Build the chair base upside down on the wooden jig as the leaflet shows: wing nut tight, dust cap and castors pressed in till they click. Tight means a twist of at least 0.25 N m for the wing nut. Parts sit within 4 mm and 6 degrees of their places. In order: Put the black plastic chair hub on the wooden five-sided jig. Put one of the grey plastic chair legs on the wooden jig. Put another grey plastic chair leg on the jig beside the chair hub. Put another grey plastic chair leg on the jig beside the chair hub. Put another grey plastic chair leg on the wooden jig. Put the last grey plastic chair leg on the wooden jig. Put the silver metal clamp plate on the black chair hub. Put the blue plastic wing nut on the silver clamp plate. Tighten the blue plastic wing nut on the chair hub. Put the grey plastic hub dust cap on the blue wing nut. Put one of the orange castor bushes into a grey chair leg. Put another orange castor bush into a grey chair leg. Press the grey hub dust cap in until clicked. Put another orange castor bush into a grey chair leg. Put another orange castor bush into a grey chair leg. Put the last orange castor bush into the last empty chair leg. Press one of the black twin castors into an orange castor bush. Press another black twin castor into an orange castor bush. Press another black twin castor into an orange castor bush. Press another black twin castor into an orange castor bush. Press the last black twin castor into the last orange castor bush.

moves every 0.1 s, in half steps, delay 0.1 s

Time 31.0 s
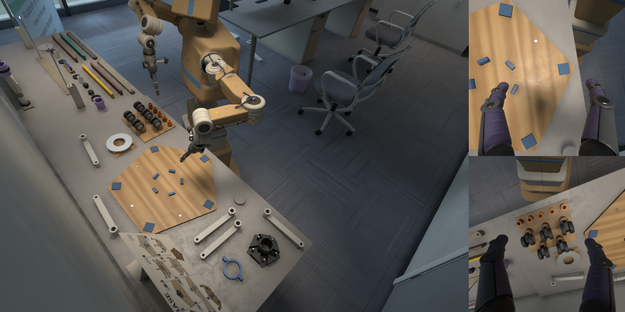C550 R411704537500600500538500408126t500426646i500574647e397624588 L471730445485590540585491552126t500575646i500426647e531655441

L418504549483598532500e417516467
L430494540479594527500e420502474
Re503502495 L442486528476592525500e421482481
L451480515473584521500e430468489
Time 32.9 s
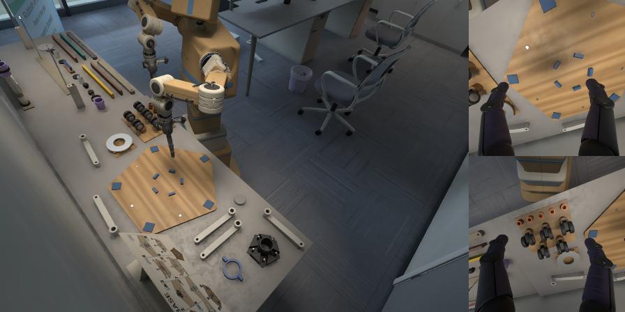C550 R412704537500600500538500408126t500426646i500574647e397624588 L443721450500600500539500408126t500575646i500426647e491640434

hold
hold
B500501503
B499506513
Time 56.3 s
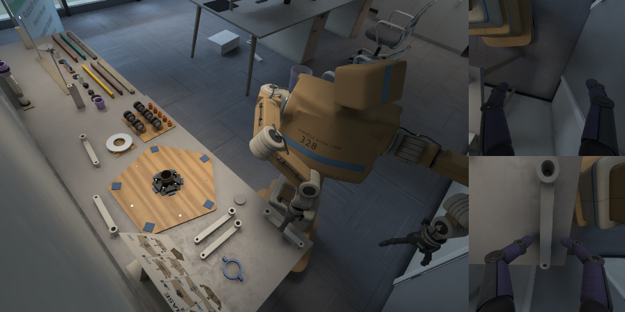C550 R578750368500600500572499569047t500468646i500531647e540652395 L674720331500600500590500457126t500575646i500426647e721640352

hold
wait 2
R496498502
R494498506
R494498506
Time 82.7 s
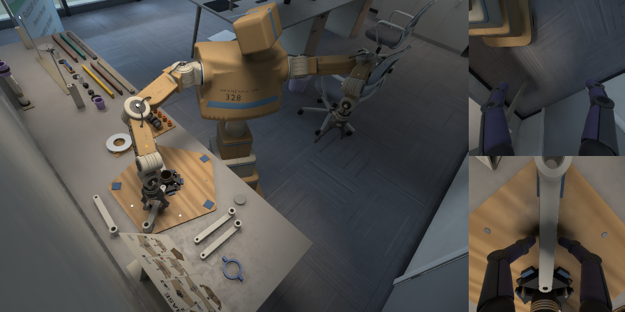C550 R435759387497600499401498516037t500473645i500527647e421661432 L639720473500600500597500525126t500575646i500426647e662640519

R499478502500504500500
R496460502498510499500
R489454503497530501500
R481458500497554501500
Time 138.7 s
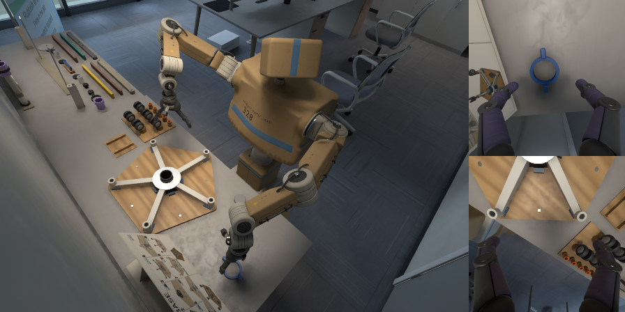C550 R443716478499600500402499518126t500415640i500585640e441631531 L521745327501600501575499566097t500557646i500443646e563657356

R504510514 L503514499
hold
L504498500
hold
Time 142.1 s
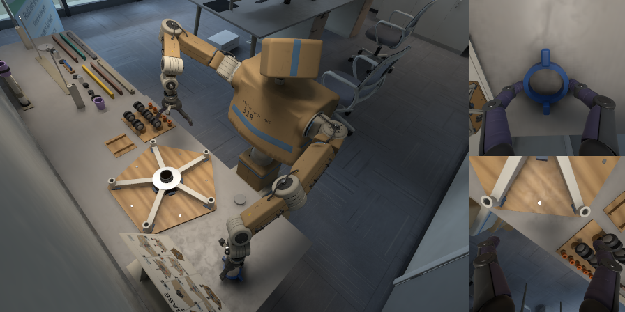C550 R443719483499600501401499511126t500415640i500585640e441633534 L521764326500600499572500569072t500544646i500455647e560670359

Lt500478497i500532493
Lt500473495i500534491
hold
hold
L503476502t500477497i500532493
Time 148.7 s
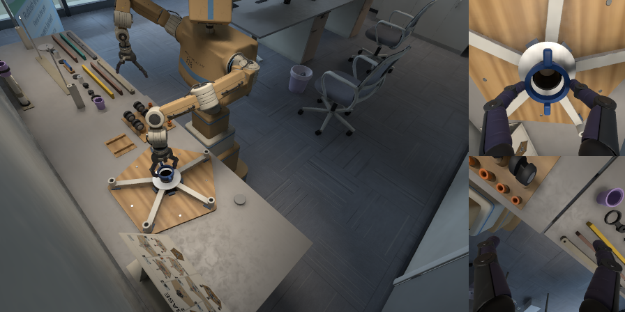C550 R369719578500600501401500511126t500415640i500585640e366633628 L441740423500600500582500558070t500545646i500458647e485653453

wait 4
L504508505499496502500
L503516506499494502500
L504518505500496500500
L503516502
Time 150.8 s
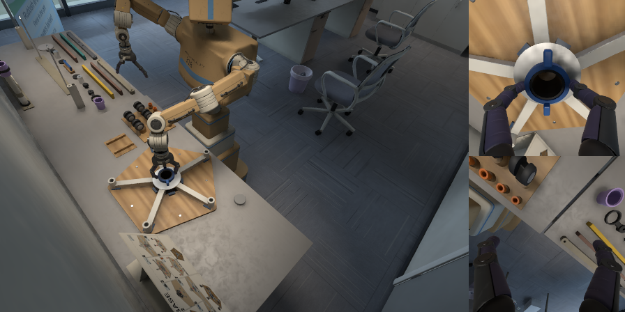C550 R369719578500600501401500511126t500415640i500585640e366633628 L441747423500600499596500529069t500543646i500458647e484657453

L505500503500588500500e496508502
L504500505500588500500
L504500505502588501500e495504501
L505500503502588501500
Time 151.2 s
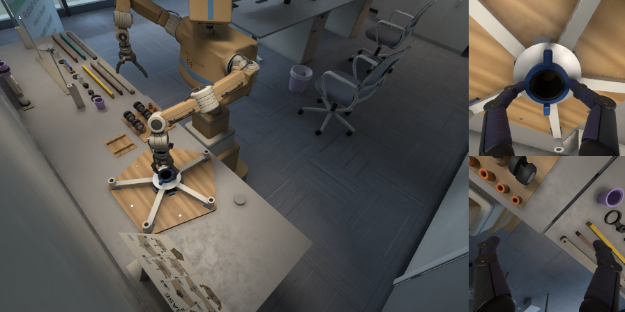C550 R369719578500600501401500511126t500415640i500585640e366633628 L441747423500600499594500465069t500544646i500458647e485657452

L505500503500588500500e494506503
L504500505500588500500e491510504
L504500505500586500500e492512505
L504500505500584500500
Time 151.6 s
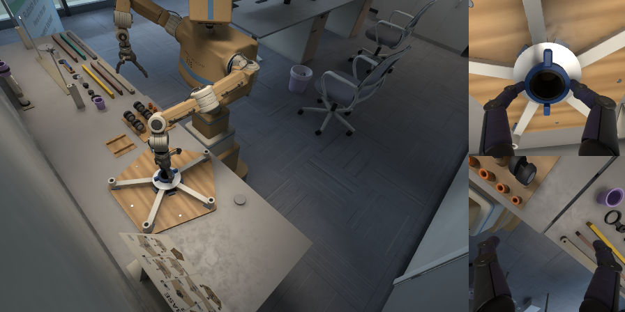C550 R369719578500600501401500511126t500415640i500585640e366633628 L441747424500600500552500415069t500544646i500458647e485657452

L505500503502572501500
L504500505502558501500e494506503
L504500505500544500500
L504500505500530500500
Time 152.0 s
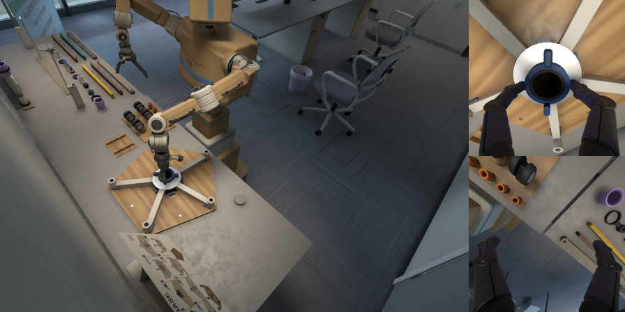C550 R369719578500600501401500511126t500415640i500585640e366633628 L441747424499600501500501400069t500544646i500458647e485656452

L504500505500516500500
hold
hold
Lt500488499i500518498
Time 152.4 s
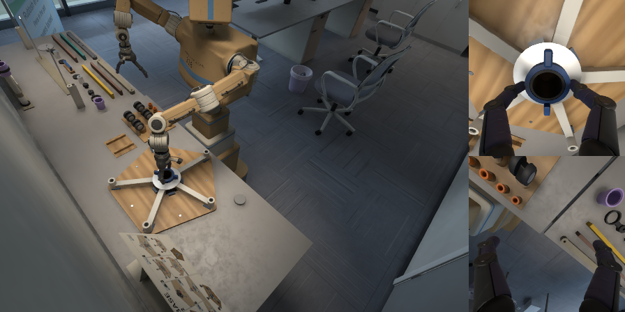C550 R369719578500600501401500511126t500415640i500585640e366633628 L441747424500600500486500401070t500545646i500458647e485656452

Lt500501500i500501500
Lt500502500i500498500
Lt500503500i500496500
Lt500509500i500489500
Lt500522500i500477500
Lt500526500i500476501
Lt500519500
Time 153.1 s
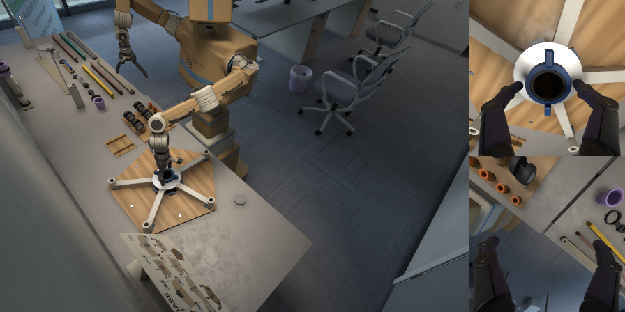C550 R369719578500600501401500511126t500415640i500585640e366633628 L441748424500600500486500401092t500556646i500447647e485656452

Lt500506500i500490499
L503496506t500501500i500494499
L501488526t500502499
L496484542t500502500
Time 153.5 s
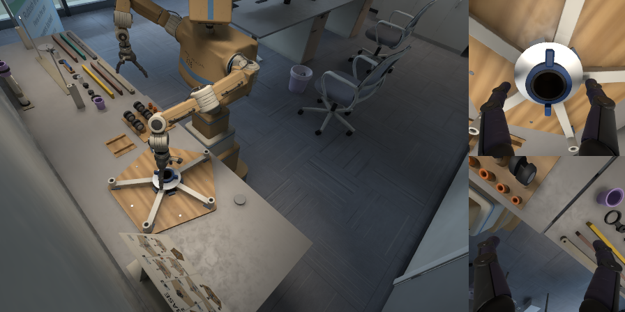C550 R369719578500600501401500511126t500415640i500585640e366633628 L441747424500600500486500401126t500573646i500428647e485656452

L483488536t500501500
L469494528t500499500
L463498536
L466498550t500499500
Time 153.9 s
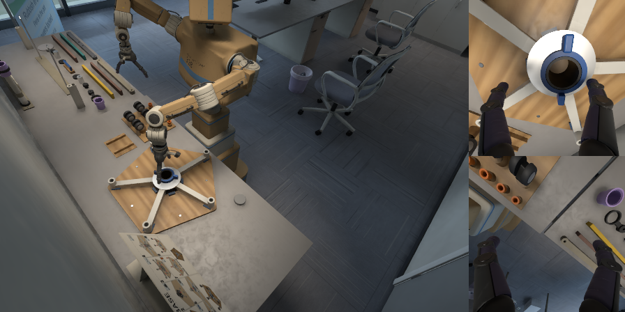C550 R369719578500600501401500511126t500415640i500585640e366633628 L437745432500600500486500401126t500575646i500426646e483654454

L480498562
L499498569
L520498568
L538498562
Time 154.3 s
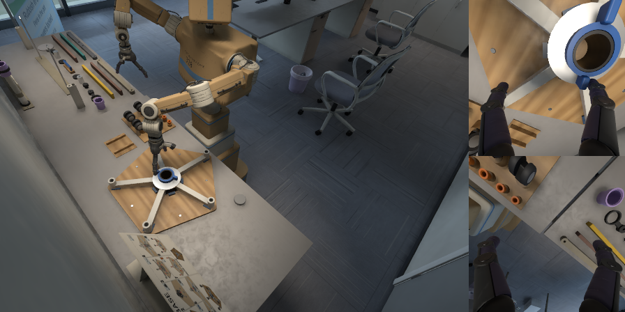C550 R368719578500600501401500511126t500415640i500585640e366633628 L431746444500600500486500401126t500575646i500426646e481654456

L556498547
L568498531
L572500508
L571500486t500498501
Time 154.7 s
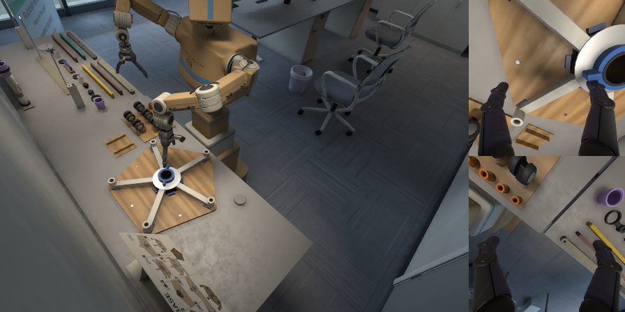C550 R369719578500600501401500511126t500415640i500585640e366633628 L442746454499600499486499401126t500575646i500426646e491652449

L564500466
L551498449
L530498437
L510500432
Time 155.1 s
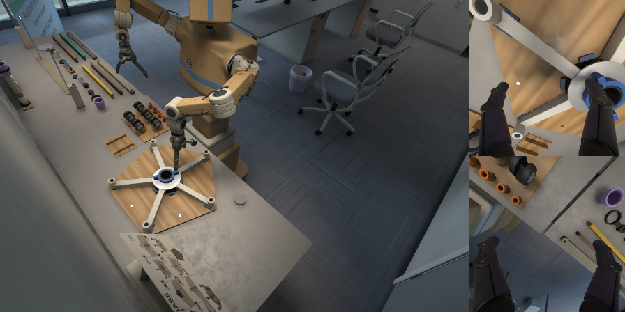C550 R369719578500600500401500511126t500415640i500585640e366633628 L455746448499600500486500401126t500573647i500426646e503652442

L488500435t500502499
L467498441
L451498457t500503499
L439498473t500503499
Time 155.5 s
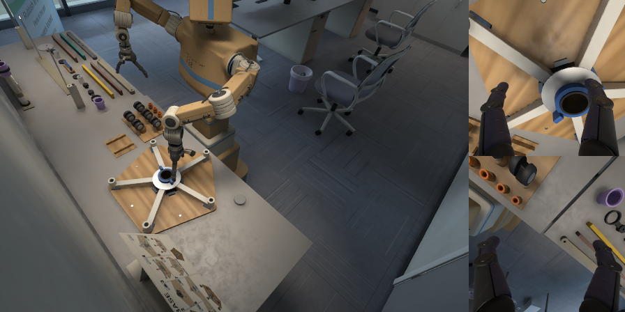C550 R369719578500600501401500511126t500415640i500585640e366633628 L452746433500600501486501401126t500573647i500426646e500653443

L432498493
L433498516
L444498536
L454498554
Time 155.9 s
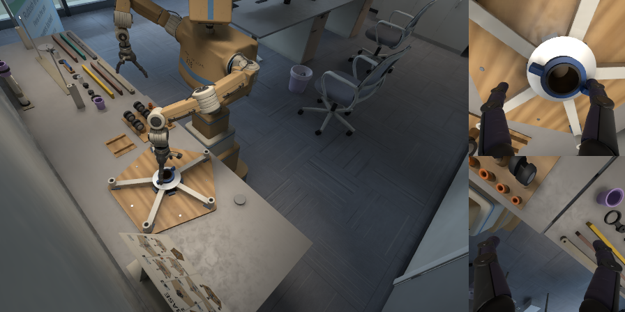C550 R369719578500600501401500511126t500415640i500585640e366633628 L438747431500600501486501401126t500575646i500426646e484656453

L474498564
L495498571
L520498568t500498500
L540498563t500498501
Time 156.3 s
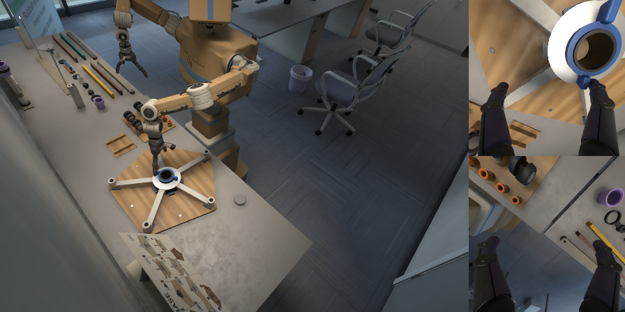C550 R368719578500600501401500511126t500415640i500585640e366633628 L431747444500600500486500401126t500577645i500426646e481656456

L556498547t500497501
L567498528e548486466
L572500508e552480468
L571500486
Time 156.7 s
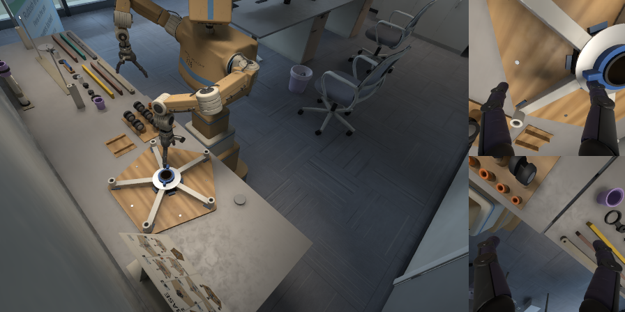C550 R369719578500600501401500511126t500415640i500585640e366633628 L442747454499600499486499401126t500575646i500426646e491654448

L565500464
L550498451
L529498438
L510498432
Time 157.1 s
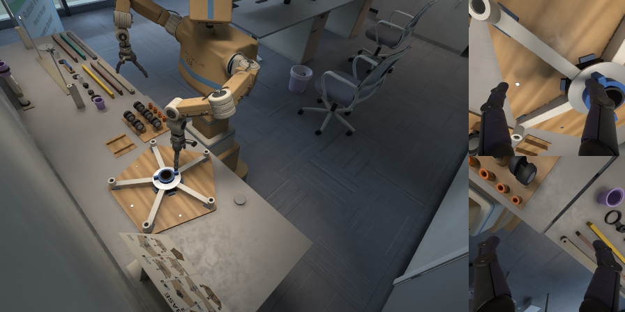C550 R369719578500600501401500511126t500415640i500585640e366633628 L455747448499600500486500401126t500573646i500426646e503653442

L489498433t500501500
L468498440
L450498454
L437498472t500502499
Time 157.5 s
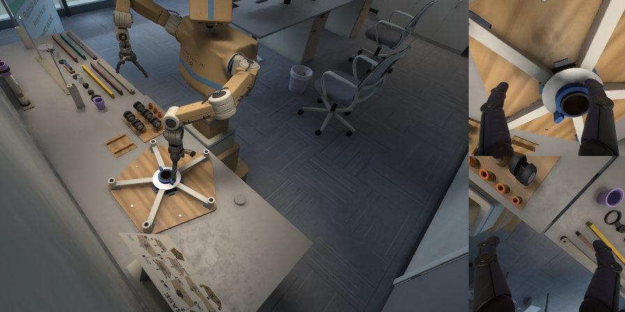C550 R369719578500600501401500511126t500415640i500585640e366633628 L453747433500600501486501401126t500573647i500426646e501654443

L431498494
L435498512t500502499
L447498527t500502499
L464498534
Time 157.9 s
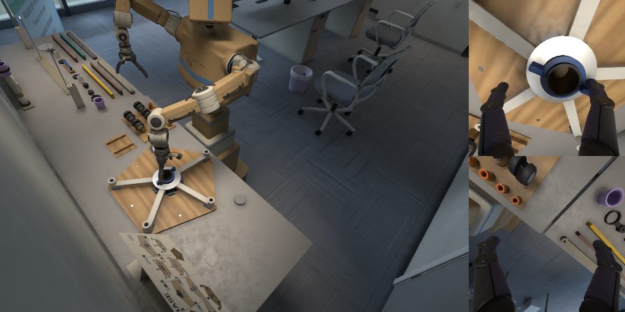C550 R369719578500600501401499511126t500415640i500585640e366633628 L440747430500600501486501401126t500574646i500426646e484657453

L478498529
L490498522
L499498513t500499501
L503498506
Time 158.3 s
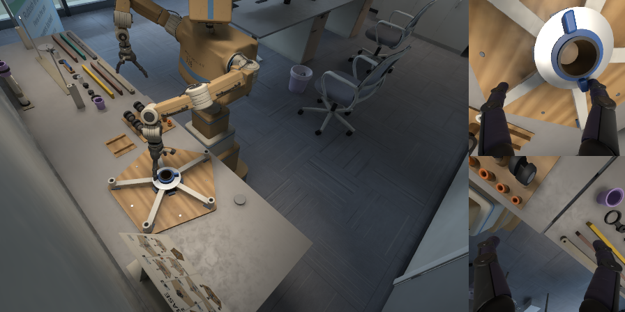C550 R369719578500600501401500511126t500415640i500585640e366633628 L432747437500600500486500401126t500576645i500426646e479658457

Lt500498501
hold
Lt500497501
hold
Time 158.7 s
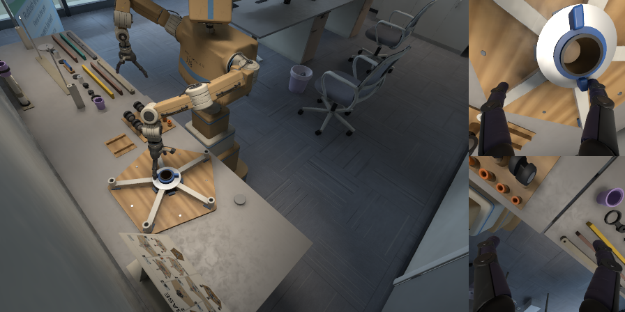C550 R369719578500600501401500511126t500415640i500585640e366633628 L431747437500600500486500401126t500576646i500426646e479658457

hold
hold
L501496510t500498501
L499496521501500503500
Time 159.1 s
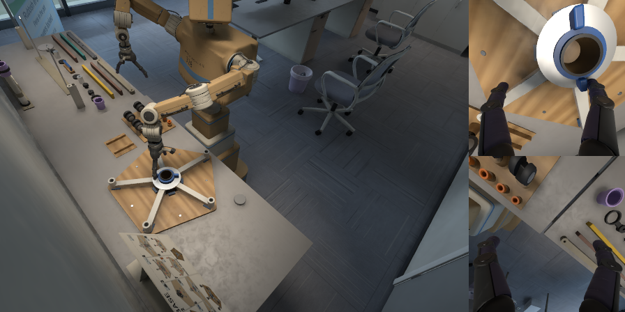C550 R369719578500600501401500511126t500415640i500585640e366633628 L431747437500600500486500401126t500575646i500426646e479658457

L503498539
L509498552
L522498557
L539498556
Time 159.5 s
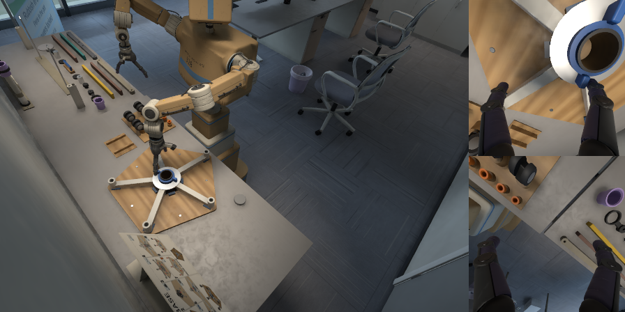C550 R369719578500600501401500511126t500415640i500585640e366633628 L431747445498600500486500401126t500574646i500426646e482657455

L552498545
L563498530t500499500
L568500510
L568500491
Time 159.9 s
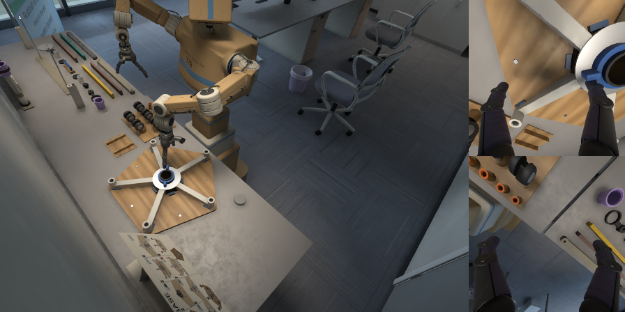C550 R369719578500600501401500511126t500415640i500585640e366633628 L441747454498600500486499401126t500574646i500426646e492656448

L563500472
L553498457501500498500
L538498443t500501500
L520498438
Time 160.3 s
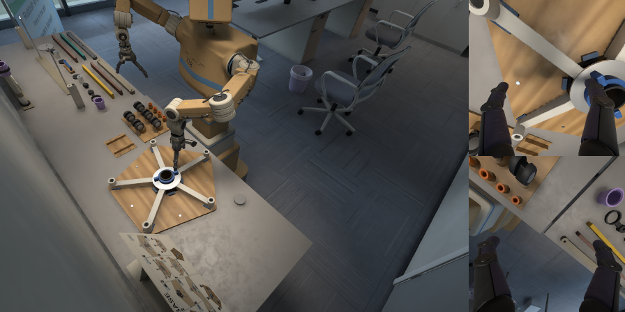C550 R369719578500600500401500511126t500415640i500585640e366633628 L454748449498600500486500401126t500573647i500426646e504656442

L502498441t500502499
L489498447t500502499e478494506
L484498460t500503499
L481498473
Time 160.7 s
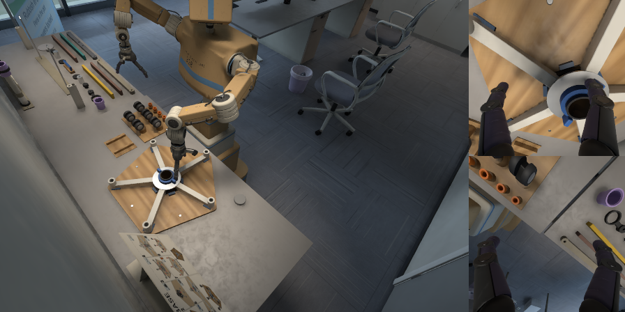C550 R369719578500600501401500511126t500415640i500585640e366633628 L455748436499600501486501401126t500573646i500426646e504655442

L482496483t500502499
L484496488
L487498490t500502499
L490498494
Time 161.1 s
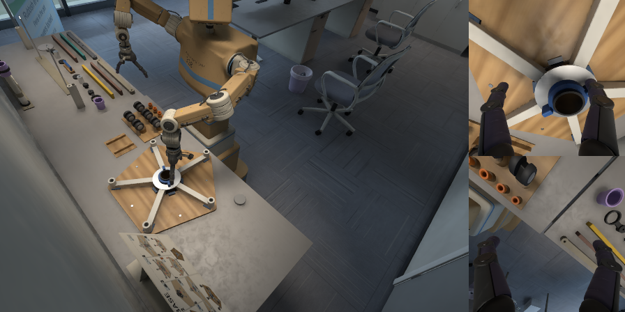C550 R369719578500600501401500511126t500415640i500585640e366633628 L452748431499600501486501401126t500573646i500426646e499656444

L493498496
L494498499t500505498
L496498500
hold
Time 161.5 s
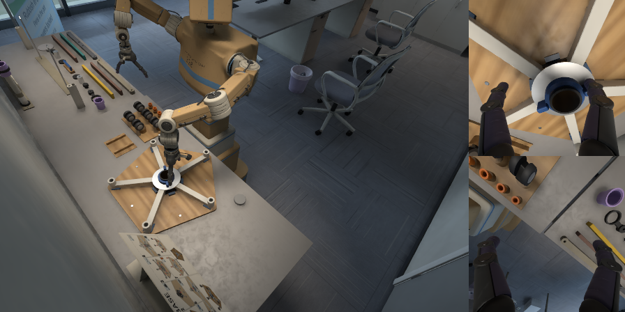C550 R369719578500600501401500511126t500415640i500585640e366633628 L450748430499600501487500401126t500572647i500426646e497656445

Lt500506497
Lt500507497
hold
L509498505
L518498513
L526496520
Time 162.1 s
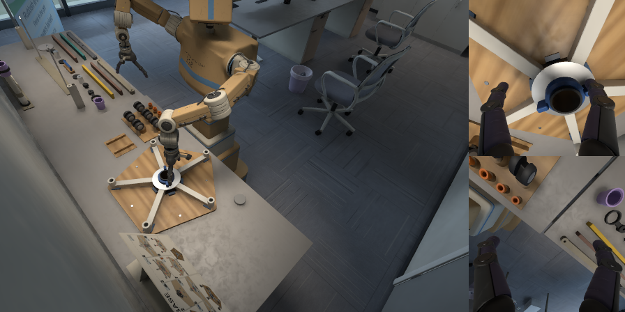C550 R369719578500600501401500511126t500415640i500585640e366633628 L450748430499600500487500401126t500575646i500426646e498656444

L526496522t500498501
L519496516t500496502
hold
L503498502
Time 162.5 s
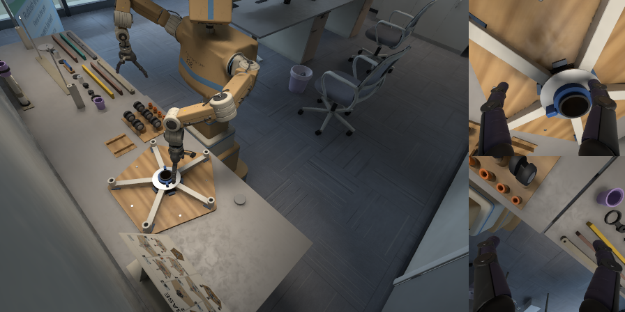C550 R369719578500600501401500511126t500415640i500585640e366633628 L454748434499600500486500401126t500577645i500426646e503655442

hold
L502496501t500494500i500506500
L503480502t500488500i500512500
L509466501t500488500i500512500
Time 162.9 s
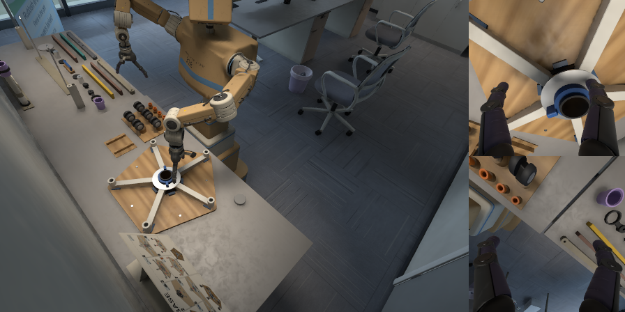C550 R369719578500600501401500511126t500415640i500585640e366633628 L454748434499600500486500401126t500573646i500427647e503655442

L531468491500502500500t500490500i500511500
L556476480t500493500i500511500
L583482470500504500500t500495500i500511500
L603488463500506500500t500495500i500510500
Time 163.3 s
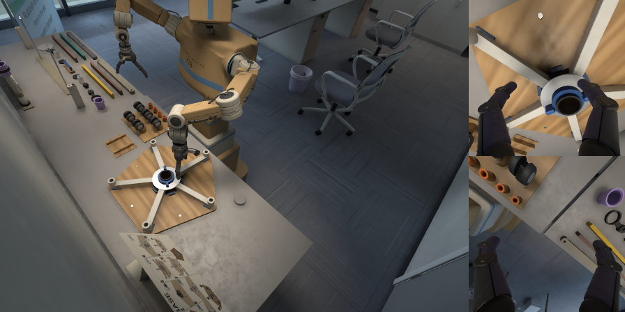C550 R369719578500600501401500511126t500415640i500585640e366633628 L461742432499600500485500401101t500559646i500442647e511652440

L615494459501506498500t500494500i500504500
L615496459501506498500t500493500i500503500e590494497
L615498459501506498500t500501500i500505500
L611500461501506498500t500494500i500518499
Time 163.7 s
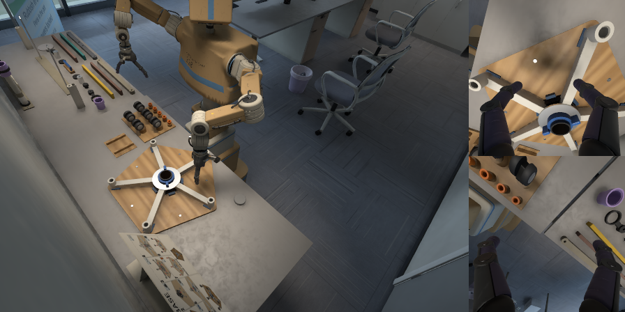C550 R369719578500600501401500511126t500415640i500585640e366633628 L484740423499600500481500402085t500552646i500450647e532651438

L612504459498506499500t500498500i500501500
L615508459498506499500t500495500i500503500
L611512461t500500499i500491500
L603518463499504497500
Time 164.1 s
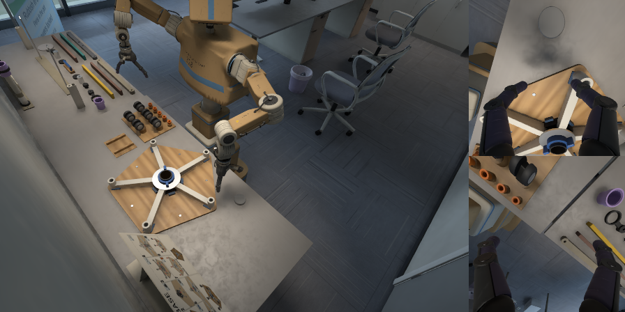C550 R369719577500600501401500511126t500415640i500585640e366633628 L509742413499600501476500403075t500549646i500457647e551653441

L587526470499506497500i500495500
L564530478498504499500
L540528487
L519524495
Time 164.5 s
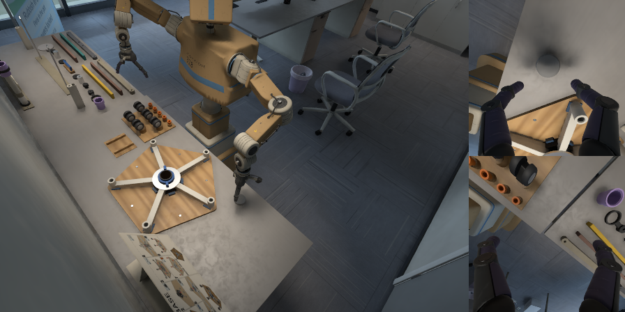C550 R369719577500600501401500511126t500415640i500585640e366633628 L528748406500600501473501404080t500549646i500452647e559656443

L506514501
hold
hold
hold
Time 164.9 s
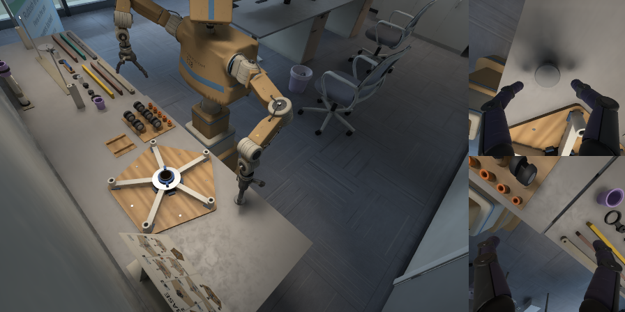C550 R369719577500600501401499511126t500415640i500585640e366633628 L530752405500600500473500404080t500549646i500452647e559658443

hold
hold
L496496502
hold
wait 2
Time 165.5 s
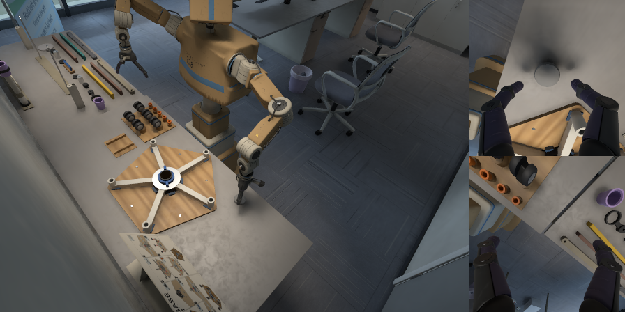C550 R369719577500600501401499511126t500415640i500585640e366633628 L530752405500600500473500404080t500549646i500452647e559658443

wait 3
L498510503500502500500t500494501i500505500
L496524502
L499534502t500495500
L501538503i500504500
